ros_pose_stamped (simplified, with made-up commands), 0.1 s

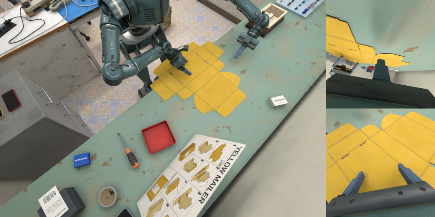R 395 -13 837, 46 49 -74, 82 -56 13, 96. L 551 241 865, 7 -75 -66, 100 8 2, 0. Base. Camera 744 -514 1576, -30 26 -92, 67 74 -2
right_pose: {position: {x: 0.3953, y: -0.0133, z: 0.8366}, orientation: {x: -0.814, y: -0.454, z: -0.344, w: 0.111}}
right_gripper: {position: 0.0961}
left_pose: {position: {x: 0.5514, y: 0.2411, z: 0.8649}, orientation: {x: 0.622, y: 0.666, z: -0.275, w: 0.308}}
left_gripper: {position: 0.0000}
base: {forward: 0.0000, left: 0.0000, turn_left: 0.000}

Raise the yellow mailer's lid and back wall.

right_pose: {position: {x: 0.3799, y: 0.0223, z: 0.8374}, orientation: {x: -0.819, y: -0.394, z: -0.391, w: 0.146}}
left_pose: {position: {x: 0.5617, y: 0.2343, z: 0.8571}, orientation: {x: 0.594, y: 0.642, z: -0.339, w: 0.346}}
left_gripper: {position: 0.0004}
base: {forward: -0.0001, left: 0.0000, turn_left: 0.000}
